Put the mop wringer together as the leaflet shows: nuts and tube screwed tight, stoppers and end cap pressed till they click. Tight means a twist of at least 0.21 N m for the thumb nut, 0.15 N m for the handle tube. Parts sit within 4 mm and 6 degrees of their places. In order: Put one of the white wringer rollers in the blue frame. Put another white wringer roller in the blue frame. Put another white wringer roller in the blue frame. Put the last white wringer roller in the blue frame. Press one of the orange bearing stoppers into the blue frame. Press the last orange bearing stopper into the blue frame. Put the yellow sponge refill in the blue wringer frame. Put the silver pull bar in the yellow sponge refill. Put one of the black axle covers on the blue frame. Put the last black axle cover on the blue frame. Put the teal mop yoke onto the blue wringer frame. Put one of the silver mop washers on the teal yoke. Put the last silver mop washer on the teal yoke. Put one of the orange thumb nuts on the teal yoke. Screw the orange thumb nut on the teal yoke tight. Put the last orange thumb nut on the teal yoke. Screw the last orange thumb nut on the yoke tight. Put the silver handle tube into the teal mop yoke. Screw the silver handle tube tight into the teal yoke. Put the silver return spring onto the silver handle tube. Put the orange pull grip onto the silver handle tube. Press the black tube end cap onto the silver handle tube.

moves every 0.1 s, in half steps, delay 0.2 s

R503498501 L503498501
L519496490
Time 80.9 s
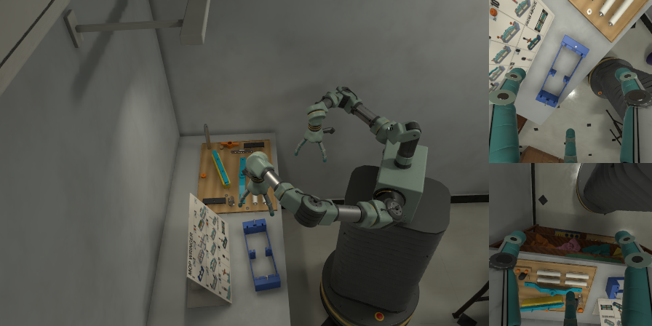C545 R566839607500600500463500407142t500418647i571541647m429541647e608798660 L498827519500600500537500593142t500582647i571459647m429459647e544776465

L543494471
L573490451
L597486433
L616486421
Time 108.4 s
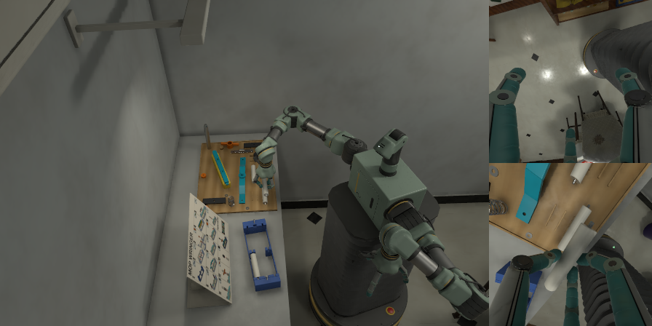C545 R507871576500600500600500507023t500475647i513511644m488511644e540811639 L603820425500600500469500595142t500582647i571459647m429459647e655790388

R508488353
R509494355498496501500t500507497i499496499m501496499
R508498353497494499500t500510496i494493496m506494496
R509504355i493493496m507494496
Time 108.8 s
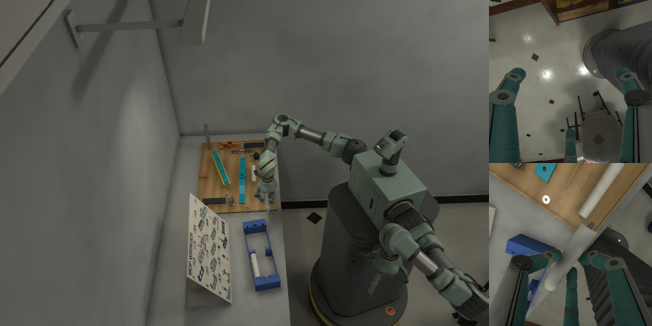C545 R508869554500600500600500509026t500475647i515512645m485511645e530809625 L603820425500600500469500595142t500582647i571459647m429459647e655790388

R509510355497494499500t500511496m507494496
R509514355m506493497
R508518356498496501500
R509524357498496501500
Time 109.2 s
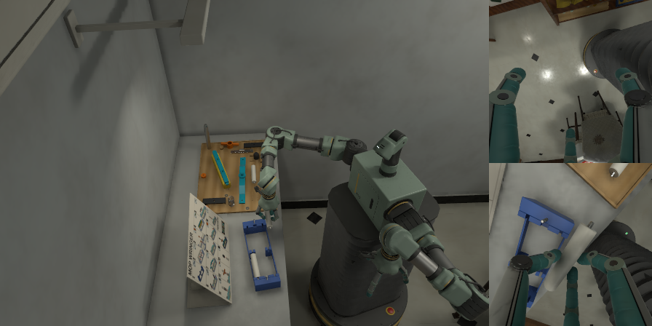C545 R509870529501600499599499512024t500475646i514511644m487511644e520810602 L603820425500600500469500595142t500582647i571459647m429459647e655790388

R508528360498496501500
R509530365498496501500
R508532377
R506532393498498501500
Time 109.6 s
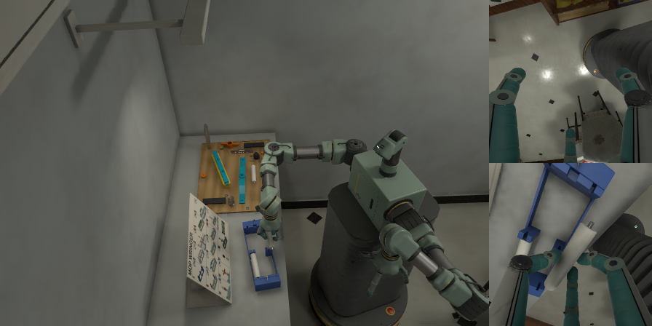C545 R510876502501600499599499515024t500475646i514511644m487511644e517814572 L603820425500600500469500595142t500582647i571459647m429459647e655790388

R504534416498498501500
R505534439
R504524466
hold
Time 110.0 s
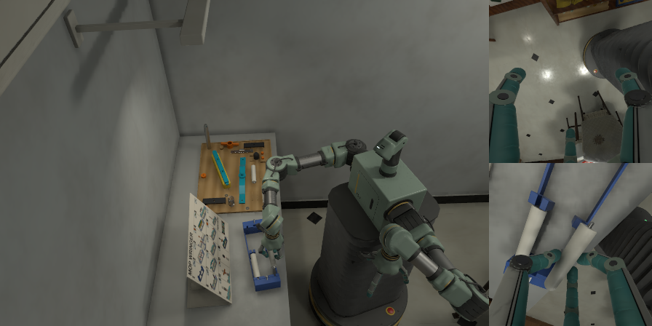C545 R511882485501600499599499516024t500475646i514511644m487511644e520818556 L603820424500600500469500595142t500582647i571459647m429459647e655790388

hold
R501498502
hold
hold
hold
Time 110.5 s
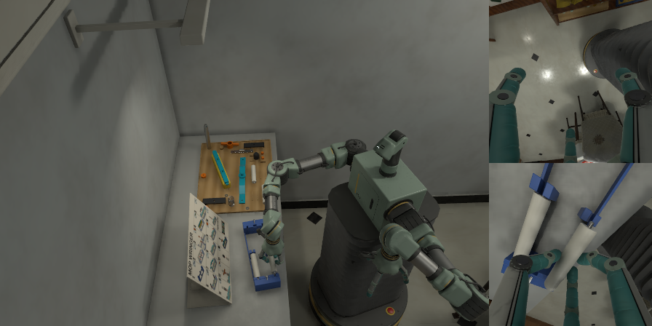C545 R511884483500600499599500516024t500475646i514511644m487511644e520819554 L603820425500600500469500595142t500582647i571459647m429459647e655790388

Ri495493497m504492496
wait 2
Ri495494497m505494497
hold
R502496506
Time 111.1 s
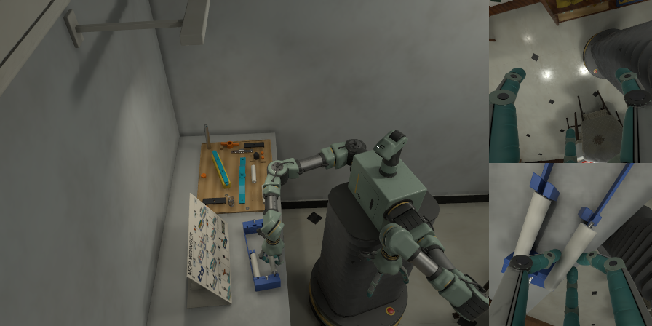C545 R511884483500600499599500516024t500475647i514511644m487511644e520819554 L603820425500600500469500595142t500582647i571459647m429459647e655790388

hold
hold
hold
hold
hold
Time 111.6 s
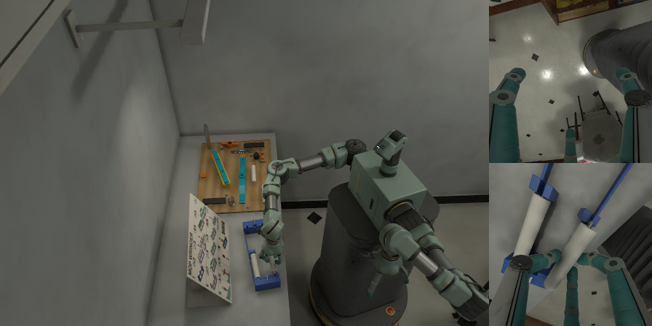C545 R511883484500600499599500516024t500475646i514511644m487511644e520819554 L603820425500600500469500595142t500582647i571459647m429459647e655790388

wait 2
R501508504
R501516504498498501500
R501522504
R501518502
R501518502
R502518503
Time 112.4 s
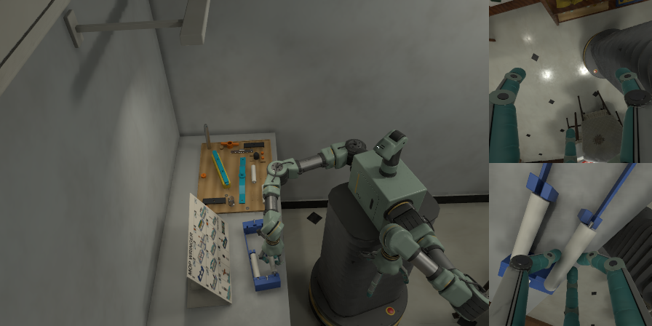C545 R511886484500600498599500517024t500475646i514511644m487511644e520821555 L603820425500600500469500595142t500582647i571459647m429459647e655790388

R502520503
R502518503
R501514502
R501508502
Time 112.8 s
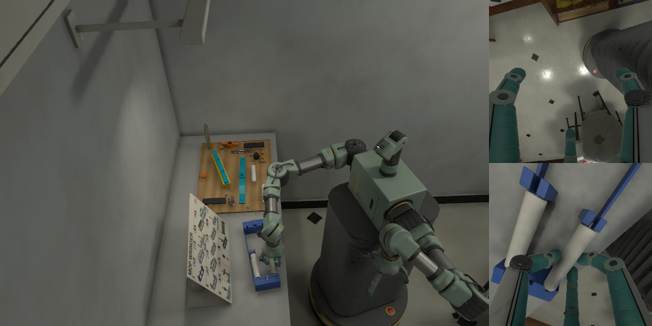C545 R511890484500600498599500517024t500475646i513511644m487511644e520823555 L603820425500600500469500595142t500582647i571459647m429459647e655790388

hold
hold
Rt500509497i496495498m504495498
R502496503t500503499i499498499m501498499
R502494503t500499500i501500500m499500500
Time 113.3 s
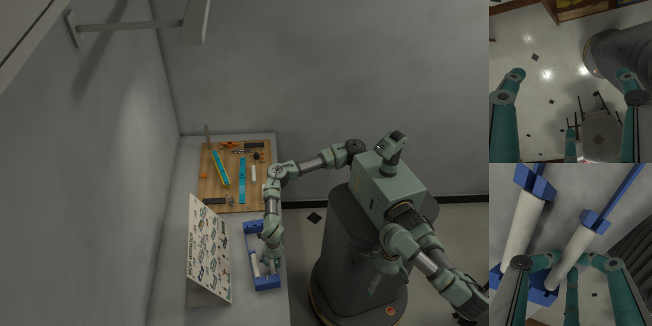C545 R511891484500600498599500517024t500475646i513511644m487511644e520824555 L603820425500600500469500595142t500582647i571459647m429459647e655790388

R501488502t500498500i502501500m498501500
R501478502t500497500i503502500m497502500
R502464506t500496499i504502500m496502500
R499450524500502500500t500493500i510504502m489504502
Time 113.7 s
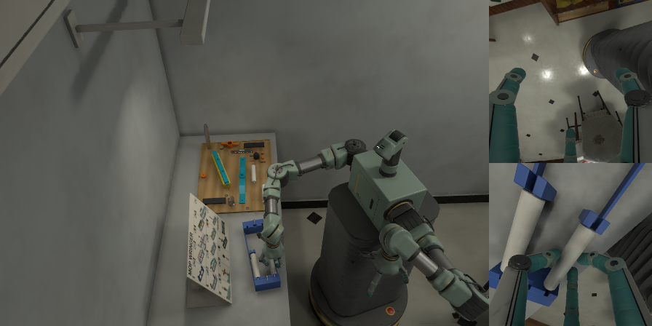C545 R511890484500600498599500517028t500472647i515513644m485513644e520823555 L603820425500600500469500595142t500582647i571459647m429459647e655790388

R494442552t500496500i511503502m489503502
R491442588i509502502m491502502
R485444615500502500500i505501501m495501501
R484450635502504499500i503501501
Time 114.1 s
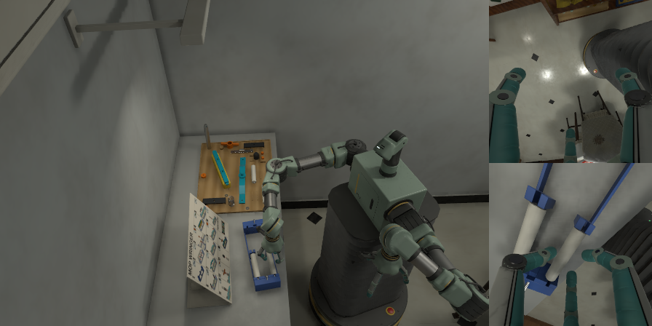C545 R510882491500600498599501516046t500467647i525516646m475516646e518817562 L603820424500600500469500595142t500582647i571459647m429459647e655790388

R482456644502504499500m498501500
R485462647502504499500
R483466648502504499500i501500500m499500500
R484472650502506499500
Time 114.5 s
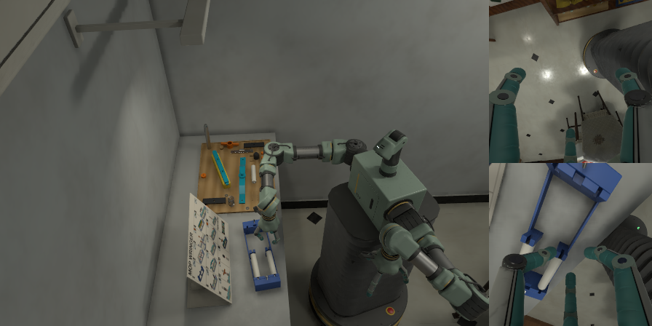C545 R507875511500600498599501514049t500467647i528517647m472517646e517813579 L603820425500600500469500595142t500582647i571459647m429459647e655790388

R482476651
R482484651502506499500
R482488651
R482492651501506502500
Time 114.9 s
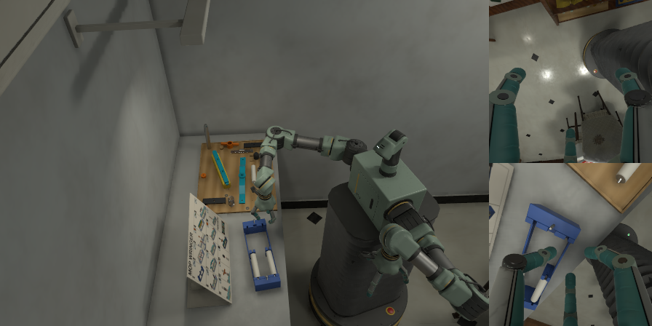C545 R504870539500600499599500511050t500467647i529517647m472516646e522809608 L603820425500600500469500595142t500582647i571459647m429459647e655791388

R482496651
R482502651503506501500
R482508651
R481514649502504499500
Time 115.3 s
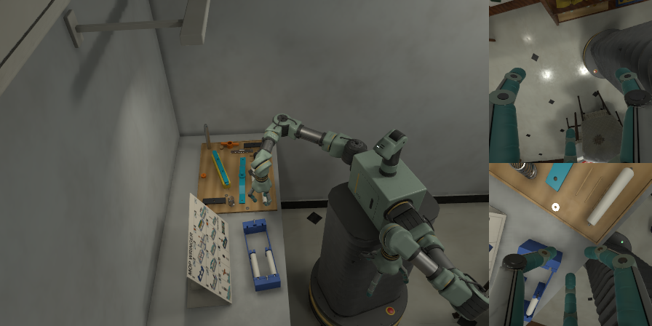C545 R500870565499600499600501508050t500467647i529517647m471516646e532809628 L603820425500600500469500595142t500582647i571459647m429459647e655791388

R483518648500504500500
R483522648500506500500
R483526648
R484532645503504501500
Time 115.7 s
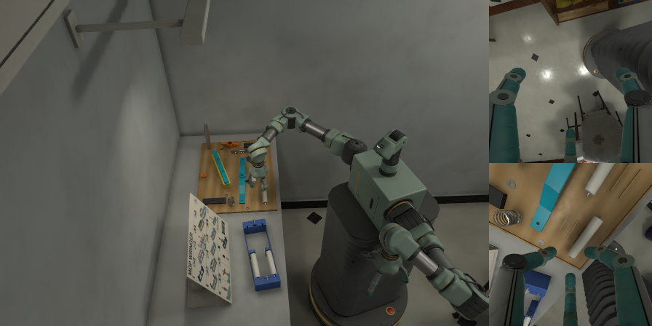C545 R497872587500600499600500506050t500467647i529517647m471516646e541810640 L603820425500600500469500595142t500582647i571459647m429459647e655790388

R485536640503504501500
R487536629
R487536614
R491536588500502500500
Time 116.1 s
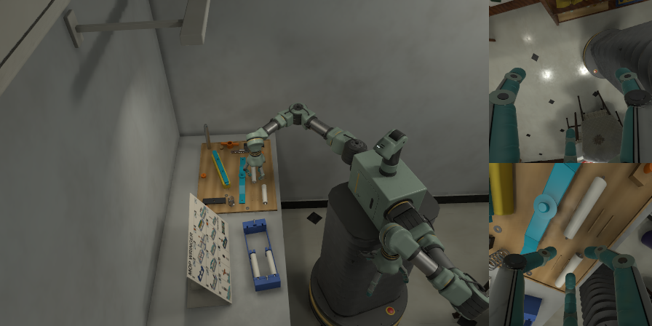C545 R494879614500600500600500503050t500467647i529517647m471516646e553814651 L603820425500600500469500595142t500582647i571459647m429459647e655790388

R494536564
R497526538
hold
R501502504501500502500
